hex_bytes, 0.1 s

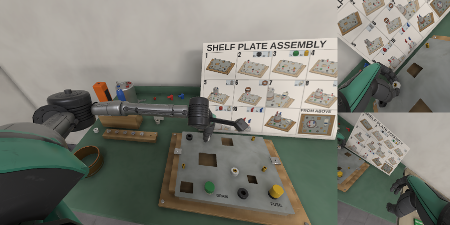R 483 160 30, 0 100 0, 25 0 97, 31, tips 15 24 124, 24 70 126, 6 70 125, -10 40 66, -22 39 59. L 112 427 360, 0 100 0, -42 0 -91, 14, tips 15 -31 124, 23 -61 125, 6 -60 125, -10 -43 56, -22 -42 51. Base. Head 34 33. Camera 491, -5 64 77, 100 8 0

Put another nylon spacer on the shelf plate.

800800800800800800AD0800800800800800800800800800800800800800800800800800800800800800DAC80083380D8017E68078007EC807800800800800800800800800800800800
